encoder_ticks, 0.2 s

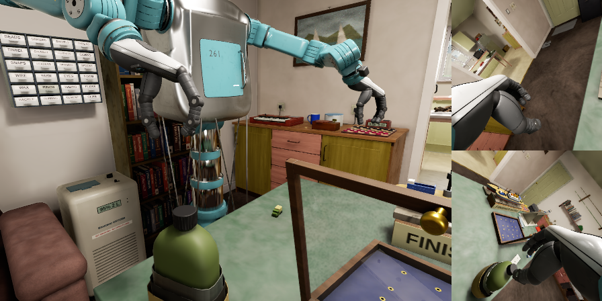R joints 60 90 -77 108 78 -25 -7, 447 -441 291, 19 -9 -98, 88 45 13, 44, tips 15 17 124, 22 76 126, 4 77 126. L joints 69 28 -81 84 35 -100 113, 544 229 238, 0 -1 -100, -51 -86 1, 45, tips 15 -17 125, 22 -77 125, 4 -77 125. Torso joints 411. Base. Camera 767 -643 350, -69 68 -25, 71 70 -3
2725,3068,1169,3272,2937,1764,1968,44,15,17,124,22,76,126,4,77,126,2830,2368,1128,2998,2449,913,3332,45,15,-17,125,22,-77,125,4,-77,125,411,0,0,2048

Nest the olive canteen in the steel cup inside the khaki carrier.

done
